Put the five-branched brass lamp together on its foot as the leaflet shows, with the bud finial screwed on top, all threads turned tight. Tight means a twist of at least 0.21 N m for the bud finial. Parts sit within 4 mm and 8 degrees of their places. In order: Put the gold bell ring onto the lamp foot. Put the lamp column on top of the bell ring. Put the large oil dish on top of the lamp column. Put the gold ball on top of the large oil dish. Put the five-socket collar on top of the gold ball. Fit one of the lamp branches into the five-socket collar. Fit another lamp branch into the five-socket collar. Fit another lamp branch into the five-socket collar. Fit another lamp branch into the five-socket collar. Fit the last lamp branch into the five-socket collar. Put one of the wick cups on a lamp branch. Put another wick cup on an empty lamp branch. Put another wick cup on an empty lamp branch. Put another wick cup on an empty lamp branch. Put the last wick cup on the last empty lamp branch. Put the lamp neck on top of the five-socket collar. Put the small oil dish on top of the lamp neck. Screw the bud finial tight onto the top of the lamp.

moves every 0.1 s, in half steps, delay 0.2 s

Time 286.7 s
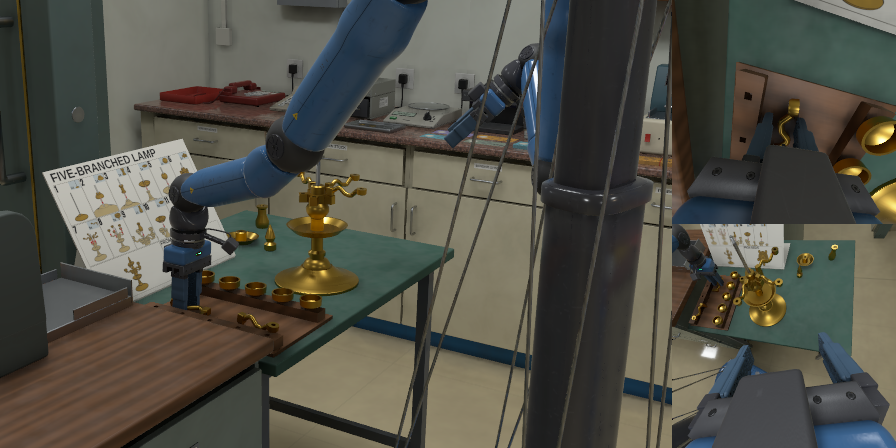C516 R560582715431571514520500598094e599583639 L427657657495600497544505590032e482564609

hold
hold
hold
hold
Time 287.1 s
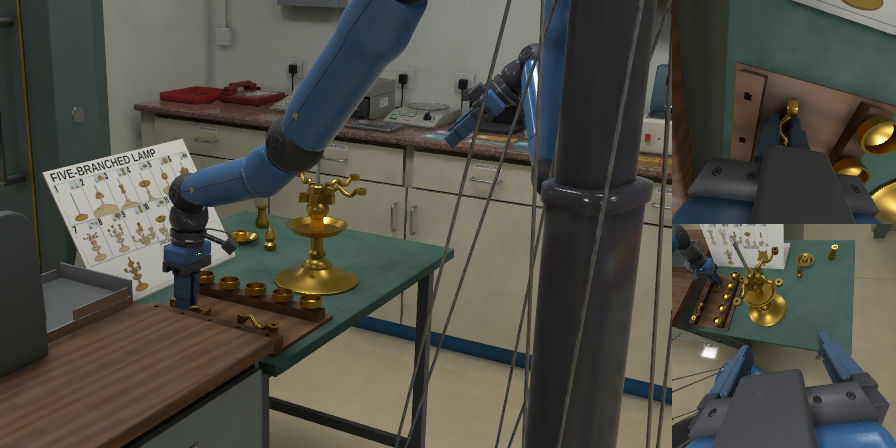C516 R560582715431571514520500598094e599583639 L427657657495600497544505590016e482564609

L501496498
L500490500500498500500
L500478500
L500462500
L503452503504500498500
L508448509512496495500
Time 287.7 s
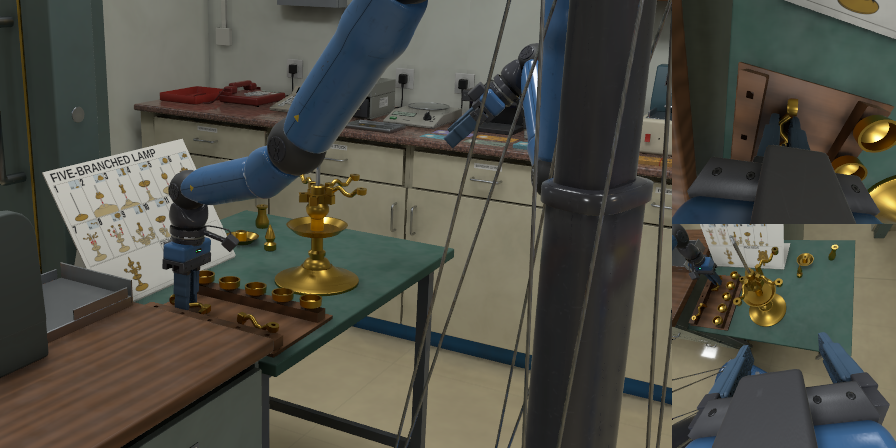C516 R560582715431571514520500598094e599583639 L427654657495600497543505590016e484566607

L517444520522494493500
L530434533533492489500
L541428545540490487500
L547426553543490487500
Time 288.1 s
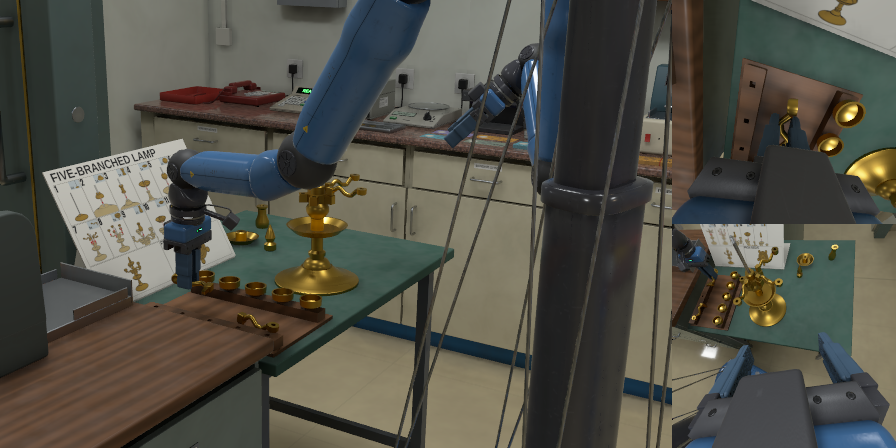C516 R560582715431571514520500598094e599583639 L430642660499600509540492591016e489572600

L552426560547490488500
L552428562550488487500
L553430564550488487500
L555432565552488489500
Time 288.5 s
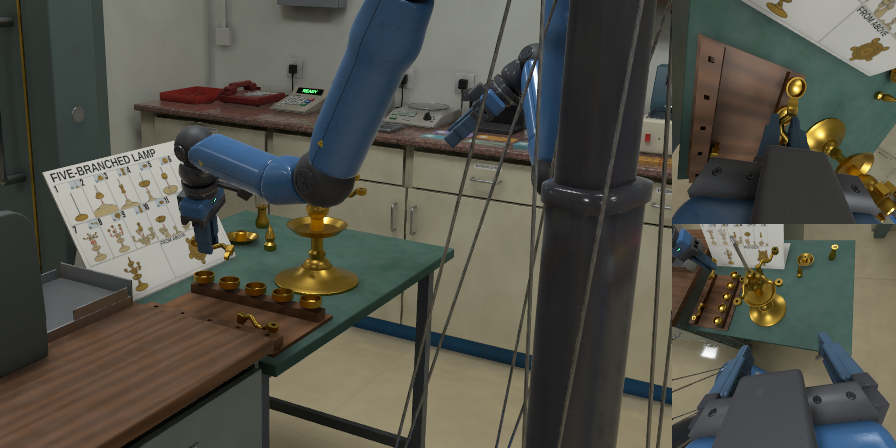C516 R560582715431571514520500598094e599583639 L440626672505591542531459586016e497577593

L555436565552488491500
L557440566553486493500
L558446565555486494500
L556452563556488495500
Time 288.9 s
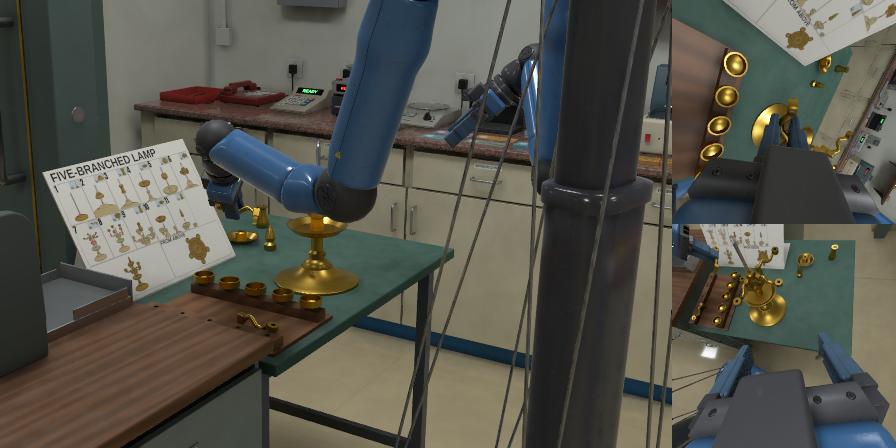C516 R560582715431571514520500598094e599583639 L452611686506568573520428566016e506580586

L553458561556488495500
L550468556554488496500
L542480546548488499500
L531490534540490500500
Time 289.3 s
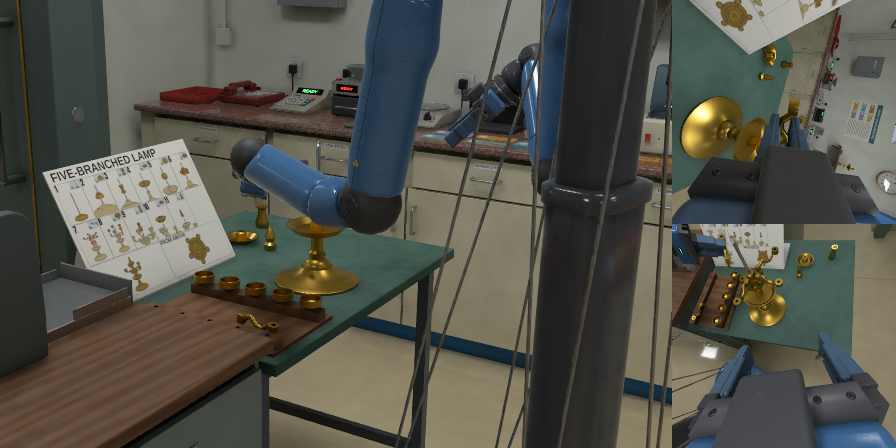C516 R560582715431571514520500598094e599583639 L464601700500533594512406533016e514582581

L522498524531492500500
L514506514523494501500
L506508508513496500500
L500506503508496499500
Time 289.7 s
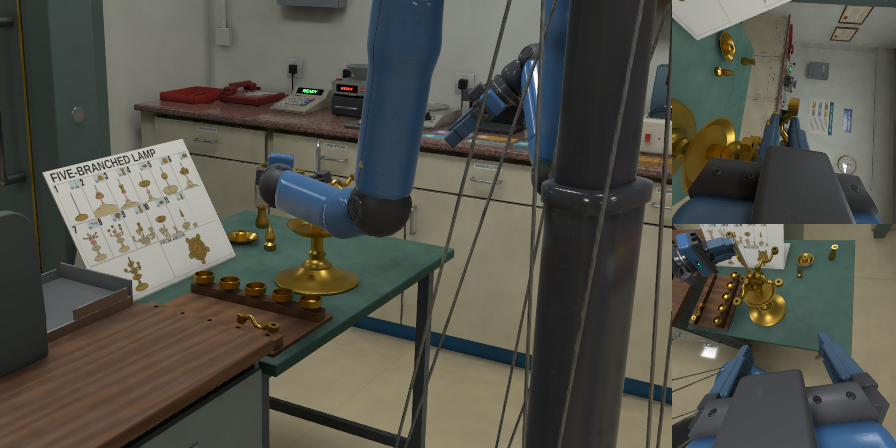C516 R560582715431571514520500598094e599583639 L471599707493506600511401507016e515582581

hold
hold
hold
hold
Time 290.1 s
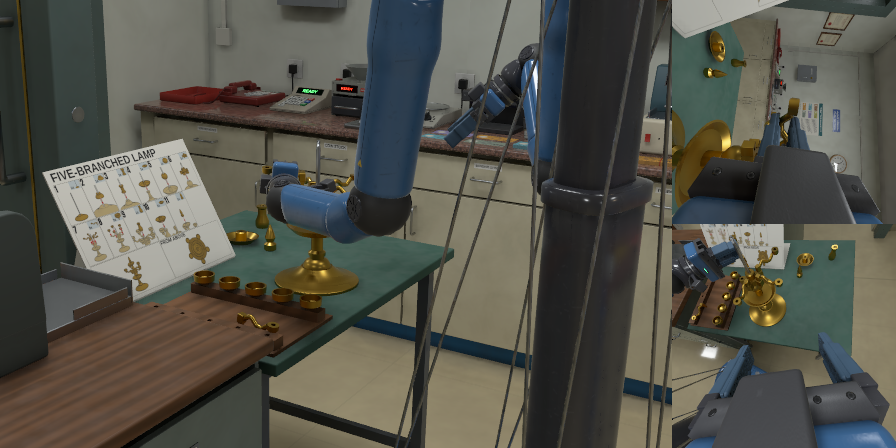C516 R560582715431571514520500598094e599583639 L471600708491501600510401501016e515582582

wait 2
L503500500497502500500
L503504500494502498500
L503506500490500497500
L503508500487500497500
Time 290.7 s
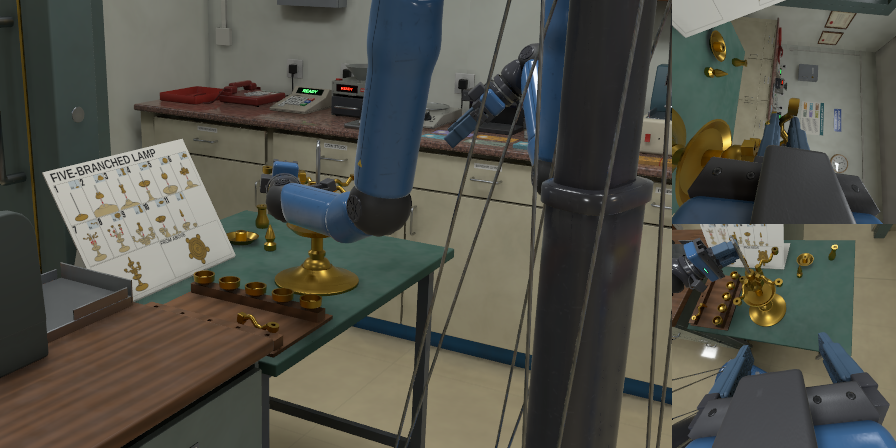C516 R560582715431571514520500598094e599583639 L471601708492503600510401504016e515582582

L500508500490500497500
L500508500
L500508500
L500508500
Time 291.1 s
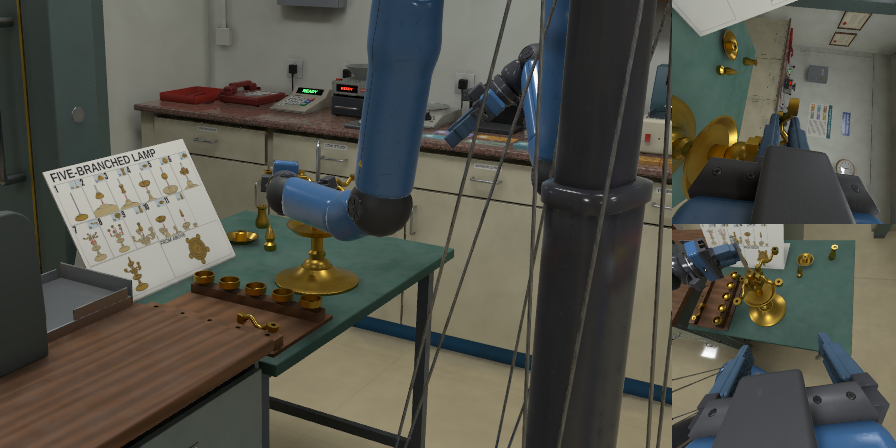C516 R560582715431571514520500598094e599583639 L471603708492510599508401511016e515582581

L500508500
L500510500
L500508500500500500500
L500508500
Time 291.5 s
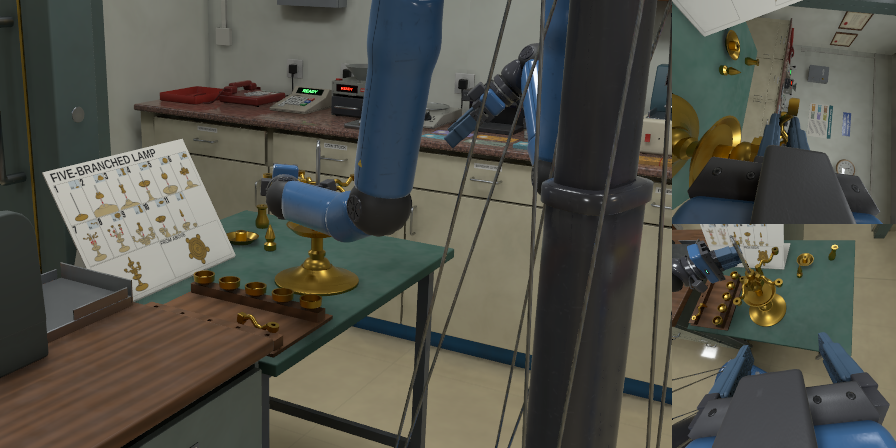C516 R560582715431571514520500598094e599583639 L471605708492510599508401511016e515582582

L500508500
L500508500
L500508500
L500506500
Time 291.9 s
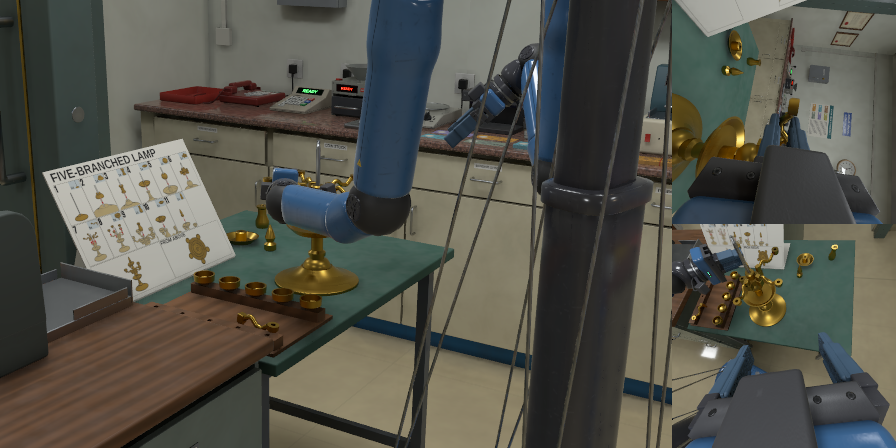C516 R560582715431571514520500598094e599583639 L471607708492510599508401511016e515582582

hold
hold
L500502500500500500517
hold
hold
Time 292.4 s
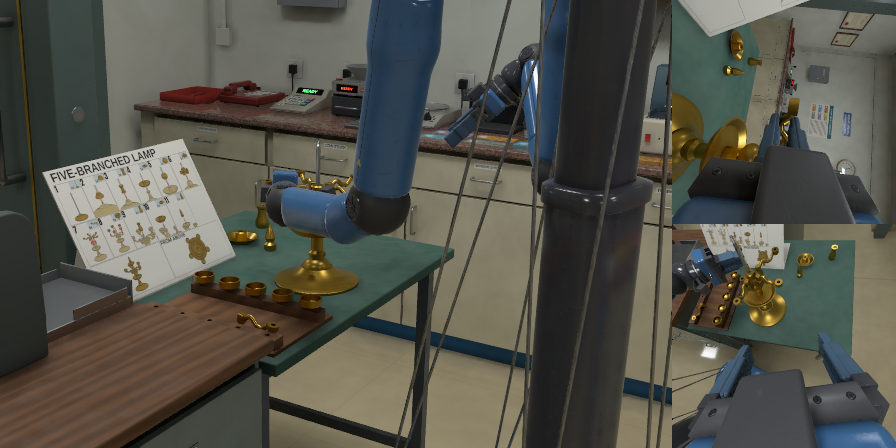C516 R560582715431571514520500598094e599583639 L471608708492510599507401510016e515582583

hold
hold
hold
L501498498
